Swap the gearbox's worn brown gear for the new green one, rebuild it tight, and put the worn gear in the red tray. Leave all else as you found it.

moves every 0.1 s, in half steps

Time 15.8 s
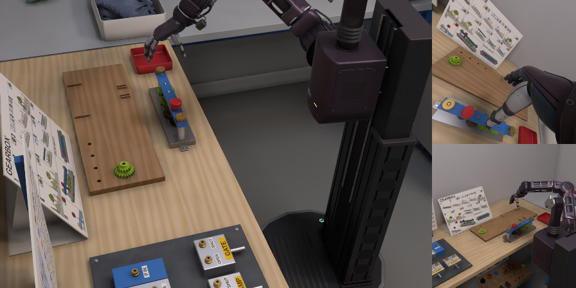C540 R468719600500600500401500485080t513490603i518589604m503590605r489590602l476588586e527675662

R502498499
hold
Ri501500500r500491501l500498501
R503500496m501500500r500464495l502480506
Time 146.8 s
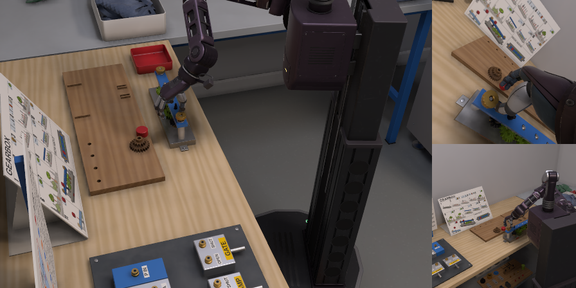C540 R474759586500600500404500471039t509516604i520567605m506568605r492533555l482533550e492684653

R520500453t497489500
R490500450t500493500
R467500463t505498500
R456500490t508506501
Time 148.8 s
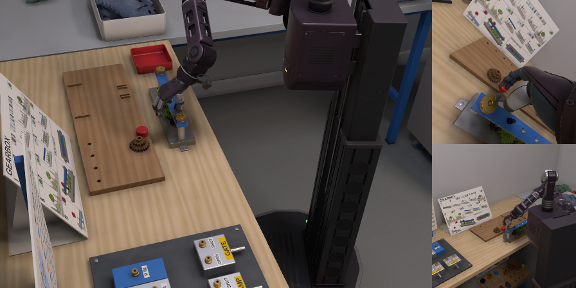C540 R472758585500600500404499472021t514533599i520567605m506568605r492533555l482533550e492684653

R531508463502484499500t486475503
R513508452502480499500t492469504
R499508456499482498500t500465504
R487506468499482498500t507466503
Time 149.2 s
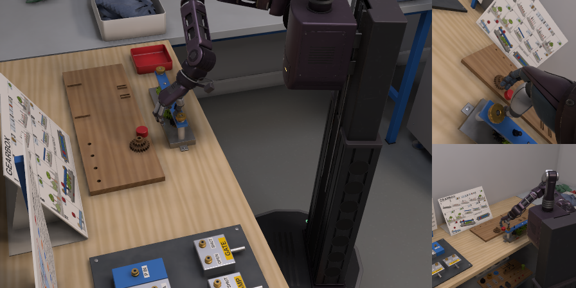C540 R471758578500600500408500460037t491518600i520567605m506568605r492533555l482533550e491684649

R482506484499484498500t516470502
R485506505500484500500t522476502
R491504524498484501500t527483502
R508504536498484501500t530489501
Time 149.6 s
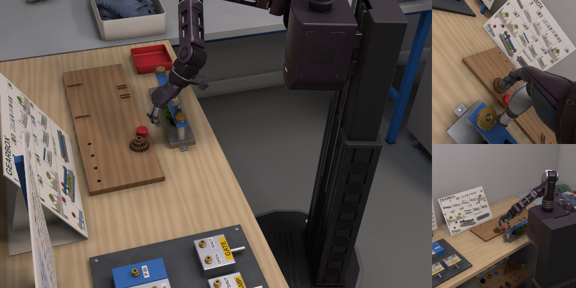C540 R468759580500600501414500449058t505497603i520567605m506568605r492533555l482533550e491683651

R525502535498486501500t526495500
R537500518500486500500t519501500
R538500500500486500500t506508501
R533502480500484500500t492515502
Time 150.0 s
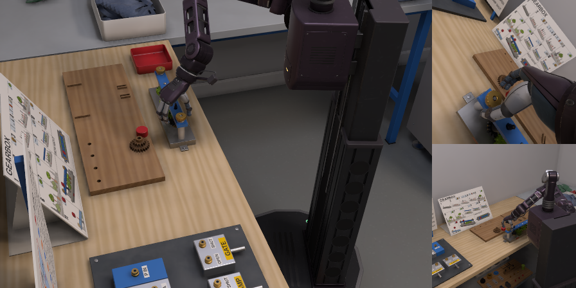C540 R474759583500600500420500440057t526498603i520567605m506568605r492533555l482533550e493683657

R522502467500484500500t488514501
R510500460500484500500t489511501e492490464
R496498460500484500500t494506500e493490466
R482498466500482500500t495506500e495490471
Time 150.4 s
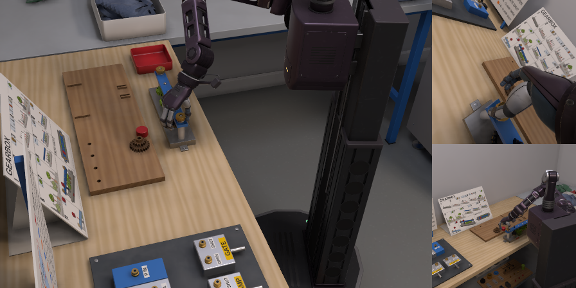C540 R476759576500600500428500431050t516505605i520567605m506568605r492533555l482533550e492682652

R470498479500484500500t495509500
R465500501500484500500t494509500
R468496522501484502500
R482482537501482502500t489507499
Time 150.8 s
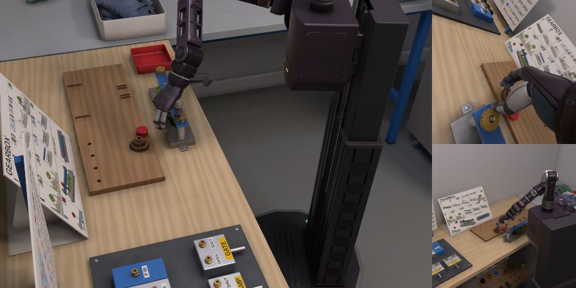C540 R470759576500600501436500423037t514518605i520567605m506568605r492533555l482533550e492680650

R505470544500482500500t492499499
R538470538500484500500t496497499
R558480526500486500500t501496500
R546492514500490500500t504496501
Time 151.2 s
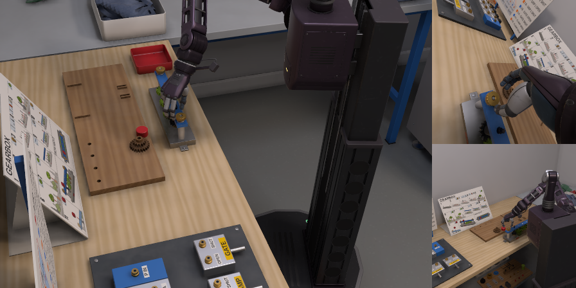C540 R478754584500600500445500417041t509514604i520567605m506568605r492533555l482533550e495674659

Rt504496501
hold
hold
hold
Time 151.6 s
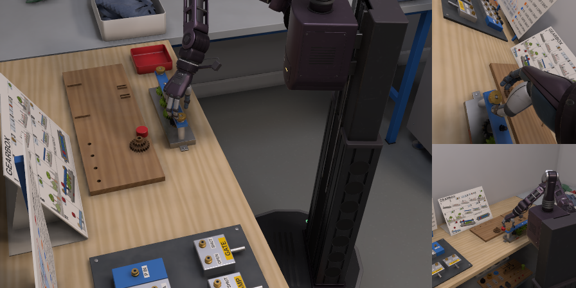C540 R478754584500600500445500416044t512511605i520567605m506568605r492533555l482533550e496674660

R504516498t501505500i500495500m500495500
R505530496
R503530496t500505500i500495500m500495500
R501516497t500505500i500494500m500495500
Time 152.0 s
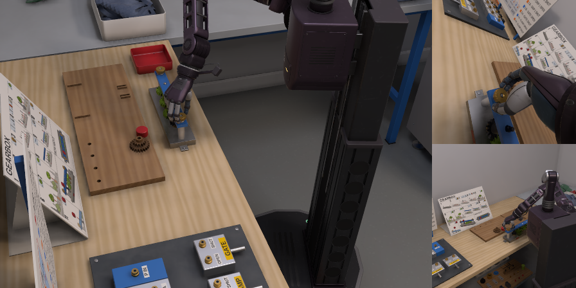C540 R479759584500600500445500416034t513516605i520562605m506562605r492533555l482533550e495678660

R501506497500500500500t500504500i500495500m500495500
Rt500505500i500494500m500495500
Rt500505500i500494500m500495500
Rt500505500i500499500m500495500
Rt501511497i499495498m499496498r500501499
Rt502522493i499490496m499491496r500500498l500500498
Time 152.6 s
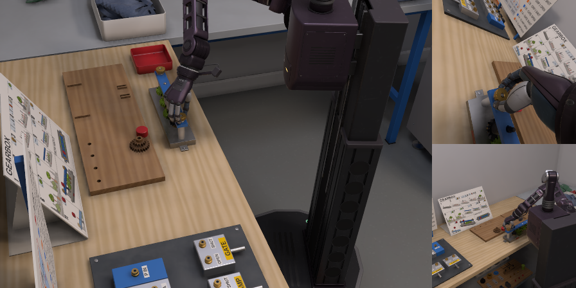C540 R479759584500600500445500416023t513521605i520557605m505557605r492534555l482533549e495679660

Rt503526491i498487496m499489495r500500497
R502500499500502500500
R501500497500516500500t503525490i498486496m500488495r500500498l500500498
R501500497500530500500t503526490m500487495r500500498
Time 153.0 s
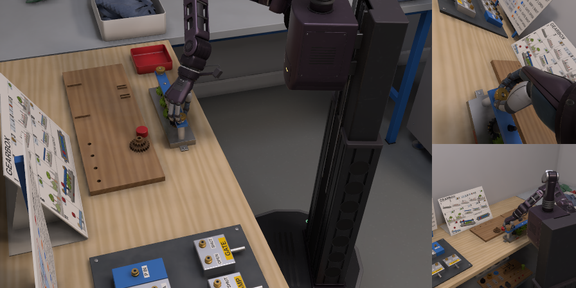C540 R479759584500600500440500420021t512522604i520556605m505557605r492533552l482533547e494680660

R501498497500536500500t504527489i498485495r500500498l501500498
R501498497500538500500t504528489i498485495m500486494r500500498l501501498e494516487
R501498497500540500500t505528489r500500498
R501498497501540502500r500500498l500500498
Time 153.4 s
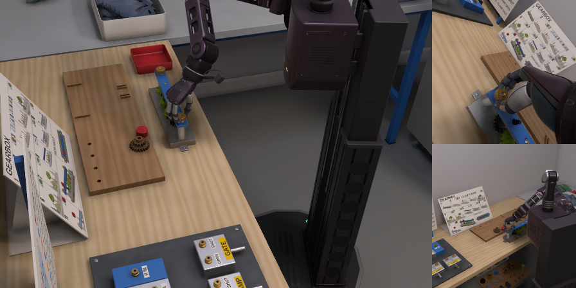C540 R479759584500600500420500440021t510522604i521555605m506557605r492533550l483534545e493684659

R501500497501538502500
R501498497500538500500
R501498497502538499500t507529488r500501499l500501499
R501500497502538499500
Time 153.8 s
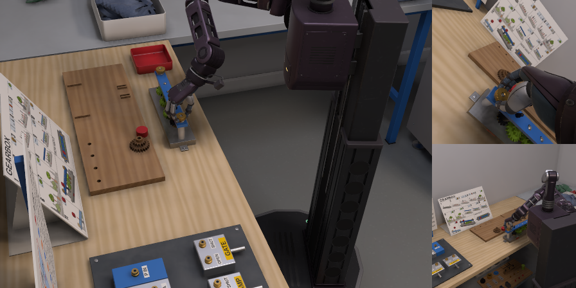C540 R479759584500600500407500463021t509522604i522555605m506557605r492534548l482534543e492687655

R501500497500538500500t509529488i496485495e492494464
R501498497500538500500e493484457
R501498497500530500500t511529488r499501499e496484462
R501498497502520499500
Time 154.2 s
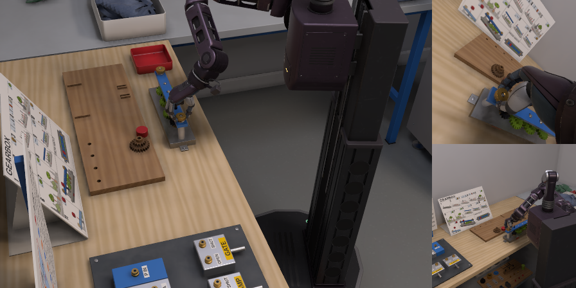C540 R479759583500600500401500485021t509522604i521555605m506557605r492535548l482535543e490686648

R502498499500514500500e499488483
R501498497501512502500t512529488r500501499
R501498497501512502500e499490483
R501500497502514499500
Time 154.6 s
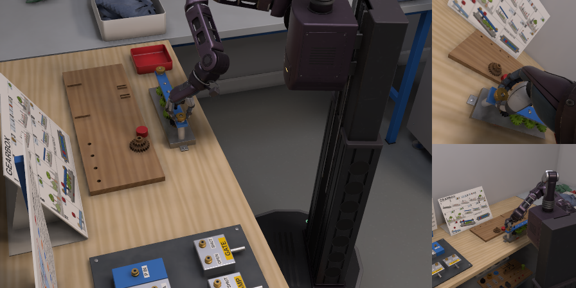C540 R479759584500600500400500494021t509522604i521555605m506556605r491535547l482535543e490684645

R501500497502514499500e499488483
R501500497500498500500t513529487r500501500e500500504
hold
hold
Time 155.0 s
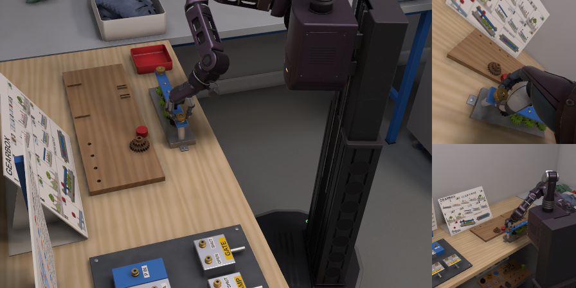C540 R479759584500600500400500494021t511522604i521556605m506556605r492536547l482535543e490684644

hold
hold
R502498495t509522493i498488497m499490497e500492496
R502496495t503506499i499497499m500497499e501484488
Rt500499500i500501500m500501500e502480486
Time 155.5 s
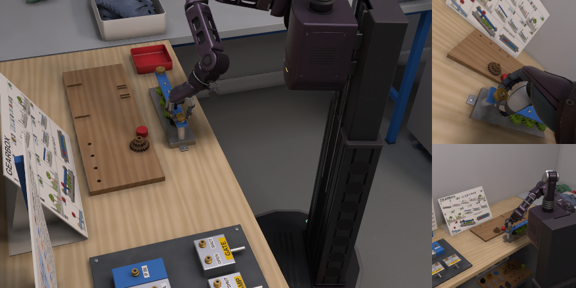C540 R479759584500600500400500494022t511521604i521556606m506556605r492536547l482535543e490682643

R503492496t500497500i500503500m500503500
R503480496t501495500i500506500m500505500
R499464498500498500500t502485500i500516500m500517500r500500501l500498502
R487450501501494502500t502487500i499514500m500515500r500498505l500499504
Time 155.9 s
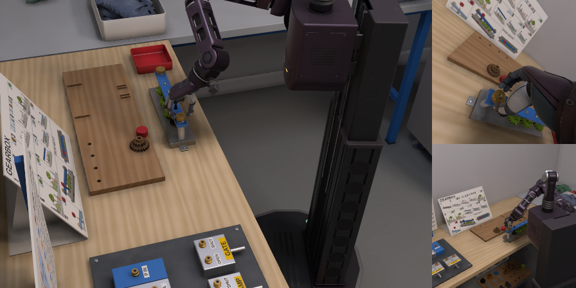C540 R478755583500600500400500494036t511514605i521563606m506563605r492536547l482534543e491678643

R471444505500490500500t501491500i499509500m499509500r500499504e517452521
R443468507500488500500t500498500r500498506l500500502e512472525
R420502509500486500500l500500501e502514532
R412536510500486500500t500501500l500500501e493544523
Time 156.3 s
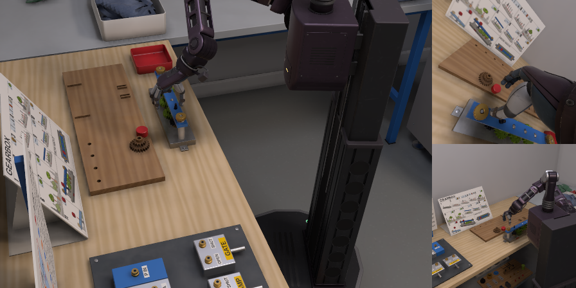C540 R468749585500600500401500486054t512506605i520572606m505573605r492534553l482533547e493674649

R416554509500488500500r500500502e490552511
R426568508501488502500l500500501
R439574507501486502500l500500501
R458572504499486503500l500500501
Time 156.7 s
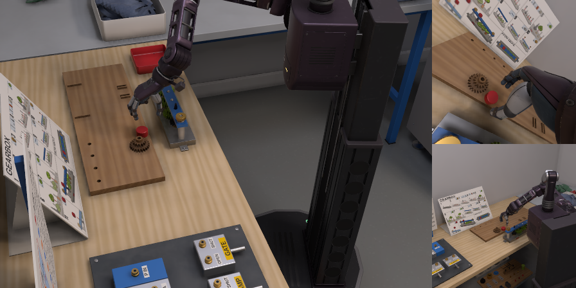C540 R452762587500600501403500477053t512506604i520572606m505572605r492534555l482533548e491684649

R475562503498488501500l501499502
R491538500500492500500
R499514498
R503502496501500502500
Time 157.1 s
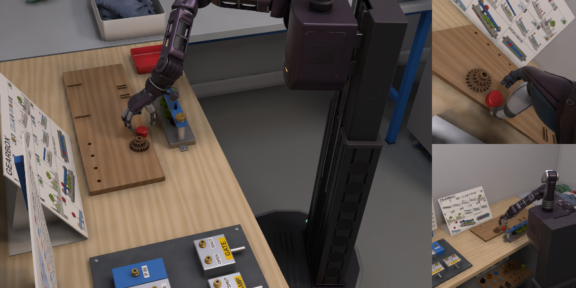C540 R448770587500600500404500471053t512506604i520572606m505572605r492534555l482533550e490690649

hold
hold
R503518501t500505500i500496500m500495500
R504536500
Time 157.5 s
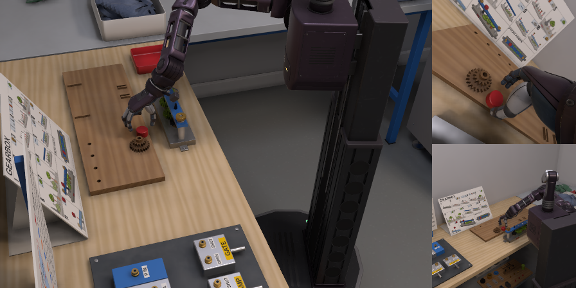C540 R449772587500600500404500471051t512507605i520571606m505572605r492534556l482532550e490692649

R504534498m500495500
R504520498t500504500i500496500m500495500
R502508499t500504500i500495500m500495500
R502502499t500504500m500495500
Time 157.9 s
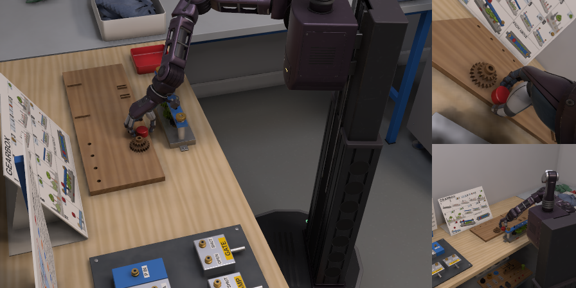C540 R449777588500600500404500471040t512513605i520566606m505565605r492534556l482532550e490696648

Rt500504500i500494500m500495500
Rt500504500i500494500m500495500
Rt500504500i500494500m500495500
Rt500499500i500493500m500495500
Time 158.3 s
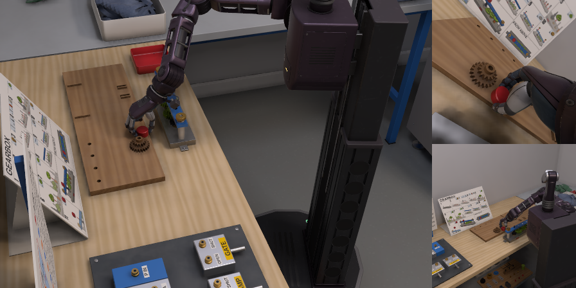C540 R449777588500600500404500471031t512516605i520560606m505560606r492534556l482532550e490696648

Rt501508499i500495499m500497499
Rt502523494i499490497m500492496r500500498l500501498
R501496497t504537487i498485495m499487494l500500498
R501494497t504537485i498483494m499485494r500500497
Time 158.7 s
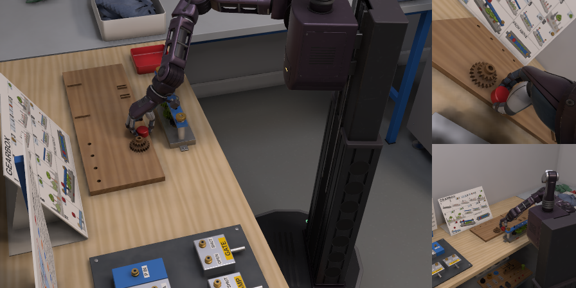C540 R449777588500600500404500471027t512518604i520558606m505558605r492534554l482533548e490696648

R501490497t505537485i497480493m499483493l501500498
R504486498t505536485i497479493r500500498
R504472498r500500498l501501498
R504454500m501483493r500500498l500500498
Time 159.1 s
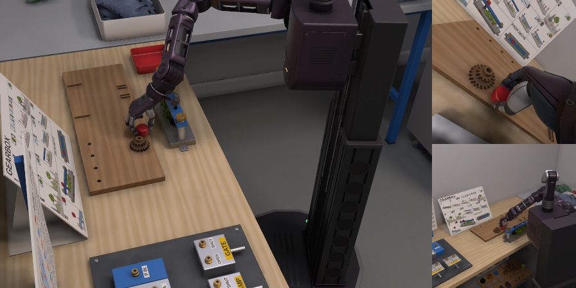C540 R449774587500600500404500471027t512519604i519559606m503557605r492534552l483533546e490693649

R512428503
R524408509r500500498l500500498e513428527
R545404516e520424537
R564416523e525430544
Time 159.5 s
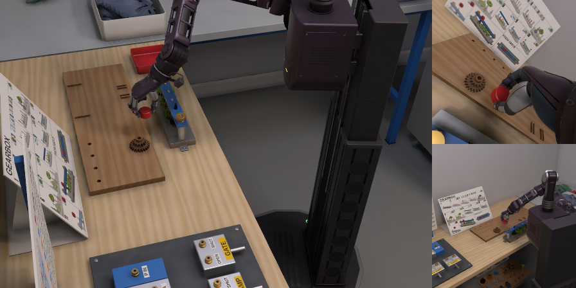C540 R453757589499600500404499471027t512519604i519559606m505558605r492534549l482533544e492681654

R584446533r500501498l500501499e527452553
R593478538e524478551
R582506534e516498539
R562522524
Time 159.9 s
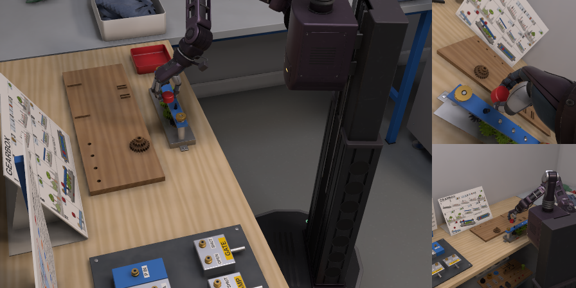C540 R470751597499600500404499471027t512519604i519559606m505558605r492534548l482534543e497675664

R534520511
R514510502r499501499l500501500
R504502498
hold
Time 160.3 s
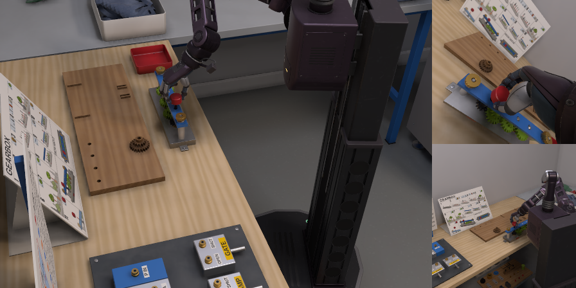C540 R474753598500600500404500471027t512519604i519559606m505558605r491535547l482535543e497677665

hold
R502504499
R500508500499500498500
R500510500
